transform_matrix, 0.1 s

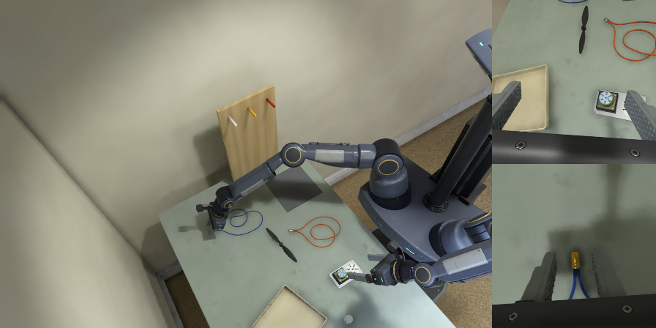R 687 -550 37, 44 -16 -88, -34 -94 0, 37. L 405 11 257, 30 -70 -65, -93 -6 -36, 110. Base. Camera 871 204 1425, -29 -53 -79, -79 60 -11
right matrix: 0.831 -0.341 0.439 0.687 -0.303 -0.940 -0.156 -0.550 0.466 -0.003 -0.885 0.037; gripper: 0.037
left matrix: -0.209 -0.932 0.296 0.405 -0.714 -0.061 -0.698 0.011 0.668 -0.357 -0.653 0.257; gripper: 0.110
base: 0.000 0.000 0.000

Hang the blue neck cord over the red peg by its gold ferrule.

right matrix: 0.830 -0.340 0.442 0.688 -0.302 -0.940 -0.158 -0.549 0.470 -0.003 -0.883 0.037
left matrix: -0.209 -0.932 0.296 0.405 -0.713 -0.061 -0.698 0.011 0.669 -0.357 -0.652 0.257
